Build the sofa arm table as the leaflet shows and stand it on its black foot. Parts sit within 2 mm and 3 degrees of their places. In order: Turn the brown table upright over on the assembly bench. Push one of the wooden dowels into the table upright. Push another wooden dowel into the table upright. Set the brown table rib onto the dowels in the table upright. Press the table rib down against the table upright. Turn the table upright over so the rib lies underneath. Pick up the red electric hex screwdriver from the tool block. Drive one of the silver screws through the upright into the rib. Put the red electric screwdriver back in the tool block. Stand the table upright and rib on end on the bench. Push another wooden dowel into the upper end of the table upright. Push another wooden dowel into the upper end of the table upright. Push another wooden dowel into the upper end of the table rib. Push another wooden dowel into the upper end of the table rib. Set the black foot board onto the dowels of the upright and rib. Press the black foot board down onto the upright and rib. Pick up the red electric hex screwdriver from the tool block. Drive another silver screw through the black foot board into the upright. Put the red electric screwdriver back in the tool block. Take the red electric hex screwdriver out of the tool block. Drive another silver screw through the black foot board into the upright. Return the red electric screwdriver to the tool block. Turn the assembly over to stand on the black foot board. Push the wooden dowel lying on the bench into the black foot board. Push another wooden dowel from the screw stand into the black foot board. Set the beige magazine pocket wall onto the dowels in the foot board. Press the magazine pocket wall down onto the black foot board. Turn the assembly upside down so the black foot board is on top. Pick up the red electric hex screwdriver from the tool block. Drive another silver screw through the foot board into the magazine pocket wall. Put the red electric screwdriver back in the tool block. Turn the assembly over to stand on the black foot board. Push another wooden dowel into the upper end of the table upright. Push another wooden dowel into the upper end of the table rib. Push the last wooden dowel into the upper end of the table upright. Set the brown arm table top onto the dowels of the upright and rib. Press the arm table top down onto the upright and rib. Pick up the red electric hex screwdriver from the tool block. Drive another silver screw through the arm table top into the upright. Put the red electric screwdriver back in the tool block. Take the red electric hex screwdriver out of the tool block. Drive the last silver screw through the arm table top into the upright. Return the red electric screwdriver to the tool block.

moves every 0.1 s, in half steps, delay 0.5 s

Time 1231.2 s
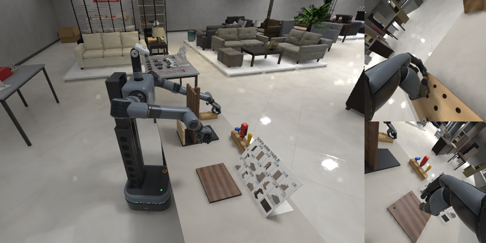C533 R528679475499600500582501557010t517533623i525560625m506560625r486561621e427603443 L584750673500600501401500513000t517465607i525445608m506456567r487458560e479672659

L500494500
L500488500e495490511
L500482500
L500476500
L498470500
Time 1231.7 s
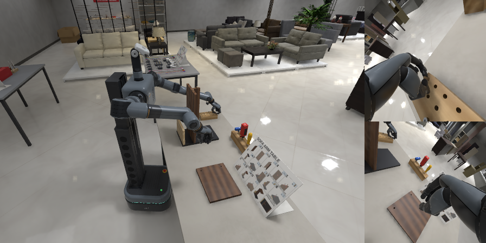C533 R528679475499600500582501557010t517533623i525560625m506560625r486561621e427603443 L584750673500600501401500513000t517465607i525445608m506456568r487459560e479672659

L498460500
L497448497500502500500
L493438496498506500500
L481428492498512500500
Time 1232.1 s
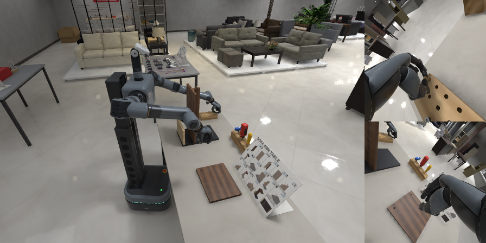C533 R528679475499600500582501557010t517533623i525560625m506560625r486561621e427603443 L584748673500600501401500513000t517465607i525445608m506456568r487459560e478670661

L469420483500518502500
L462416479500524502500t502497499
L460418477498528502500i500503499
L459418474498528502500m500500499r500500499
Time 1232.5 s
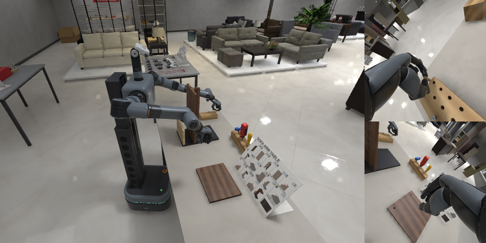C533 R528679475499600500582501557010t517533623i525560625m506560625r486561621e427603443 L584739673500600501401500514000t517465607i525445608m506456568r487459560e475668667

L459418474498528502500t501496498i500504498
L458420476498528502500m500499498r500499498
L458418476500528502500e476454525
L458418476500528502500e479452522
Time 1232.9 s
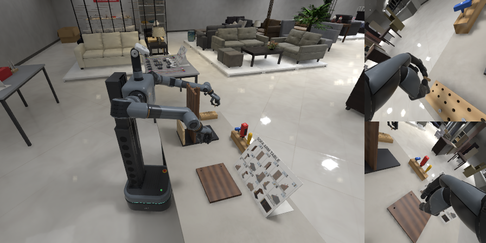C533 R528679475499600500582501557010t517533623i525560625m506560625r486561621e427603443 L577719669501600501404500529000t517464607i525445608m506456568r487459561e465660678

L458416476498530502500
L458418476498530502500
L460418477498528502500
L460418477498528502500
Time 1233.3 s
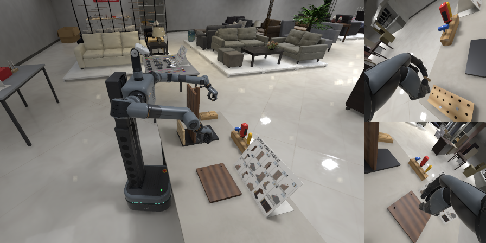C533 R528679475499600500582501557010t517533623i525560625m506560625r486561621e427603443 L568702663501600501413500548000t518464607i525446609m506456567r487458559e458651685

L460418477500528502500
L459416474500528502500
L458416476498528502500
L458416476498528502500
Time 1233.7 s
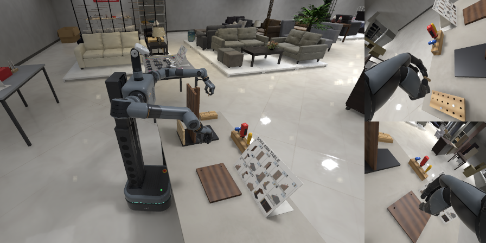C533 R528679475499600500582501557010t517533623i525560625m506560625r486561621e427603443 L560686658501600501423500564000t517464607i525446609m506455566r487458558e455644688

L460416477498528502500
L461416475498530502500e509476496
L459416472498530502500e511474496
L458422468500530502500
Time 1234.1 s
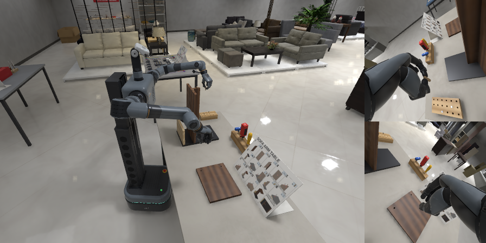C533 R528679475499600500582501557010t517533623i525560625m506560625r486561621e427603443 L549666652501600502441499580000t517464607i525446609m506455566r487458558e452635690

L458426460500532502500
L456438449498532502500
L457450439498534502500
L458464431498534502500
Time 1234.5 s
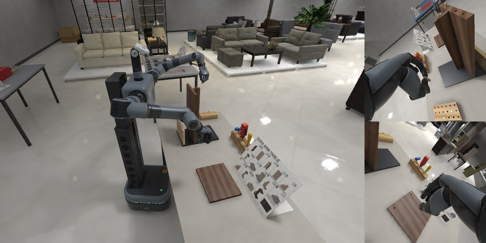C533 R528679475499600500582501557010t517533623i525560625m506560625r486561621e427603443 L541650647501600501457499590000t517464607i525446609m506455566r487458558e452631689

L462478426500532502500
L464490422500530500500
L466498423498528500500t501497499
L466504423498528502500
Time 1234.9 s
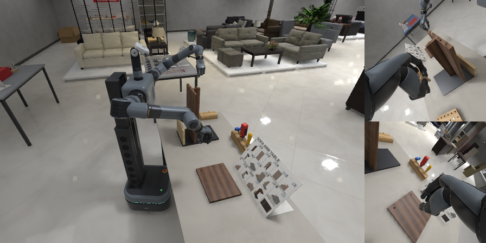C533 R528679475499600500582501557010t517533623i525560625m506560625r486561621e427602443 L531635638500600501479499598000t517464607i525446609m506455566r487458558e456628688

L467506421498528502500i500503499
L470510425500526500500t501498500i500502499m500501501r500501501e541506474
L473516436500522500500m500501502r500501502
L482526461498514502500
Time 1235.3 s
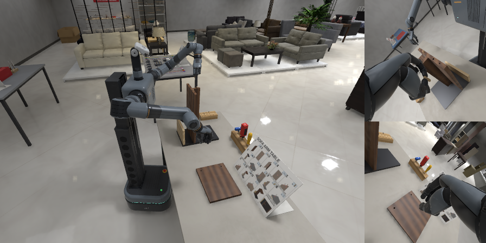C533 R528679475499600500582501557010t517533623i525560625m506560625r486561621e427602443 L523629622500600501503498600000t517464607i525446609m506455566r487458558e465629685

L493532486
L500522500
hold
hold
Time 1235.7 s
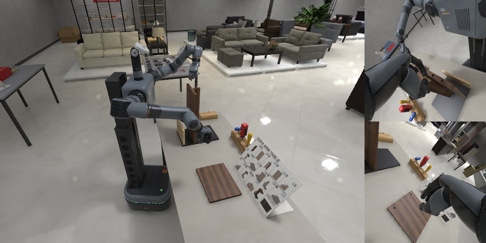C533 R528679475499600500582501557010t517533623i525560625m506560625r486561621e427603443 L515631604500600502526498596000t517464608i525445609m506456566r487458559e476632678

hold
hold
hold
L500506502
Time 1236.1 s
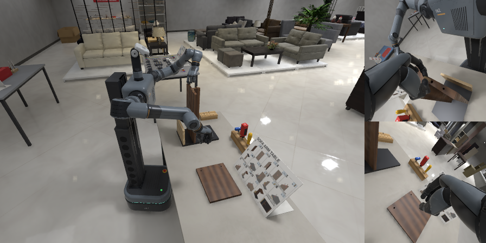C533 R528679475499600500582501557010t517533623i525560625m506560625r486561621e427603443 L514636600500600501530499595000t518465608i525445609m506456568r487459560e475635678

L498510502
L498510500
L500508498
hold
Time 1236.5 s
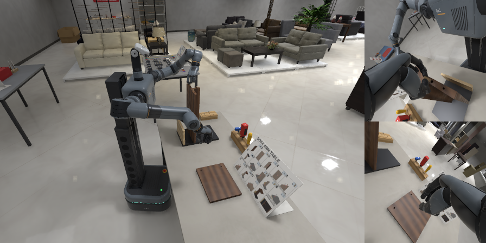C533 R528679475499600500582501557010t517533623i525560625m506560625r486561621e427603443 L514636600500600501530500595000t518465608i525445609m506456568r487459560e475635678

hold
hold
L500502500
L500506500
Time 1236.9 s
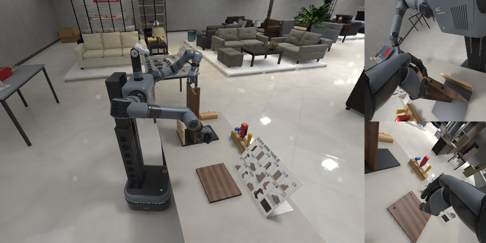C533 R528679475499600500582501557010t517533623i525560625m506560625r486561621e427603443 L514638600500600500530500595000t518465608i525445609m506456568r487459560e475636679

L500506500
L500506500
hold
L498504500
L498504500
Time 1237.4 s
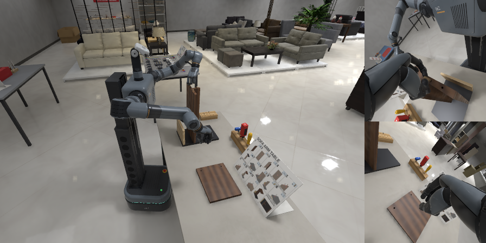C533 R528679475499600500582501557010t517533623i525560625m506560625r486561621e427603443 L514639600500600500530500595000t518465608i525445609m506456568r487459560e475636679

hold
hold
Lt501497498
Lt500499499i500501500
